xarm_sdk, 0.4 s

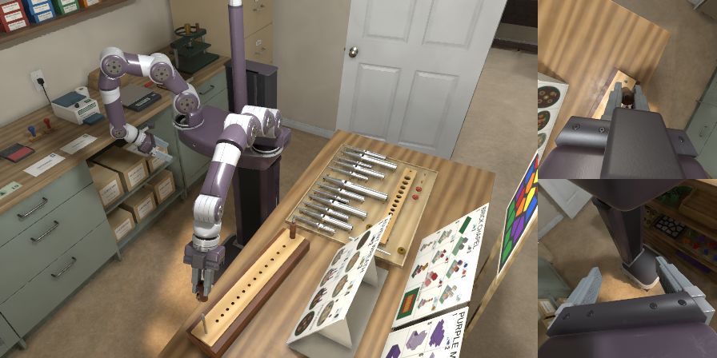R 147 -261 150, -56 48 -68, 65 76 0, 94. L 690 351 256, 43 11 -90, 25 -97 0, 21. Base. Camera 1147 818 1147, -67 -38 -63, -49 87 0
right.set_servo_cartesian([147.4, -261.0, 150.4, -179.9, -47.3, 139.4])
right.set_gripper_position(850)
left.set_servo_cartesian([689.7, 351.3, 255.5, -179.9, -26.3, 14.2])
left.set_gripper_position(193)
base.move(0.0, 0.0, 0.0)

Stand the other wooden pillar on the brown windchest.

right.set_servo_cartesian([147.3, -260.7, 150.6, -179.8, -47.3, 139.4])
left.set_servo_cartesian([708.4, 357.4, 226.6, -179.9, -27.1, 14.2])
left.set_gripper_position(85)
base.move(0.1, 0.0, 0.0)
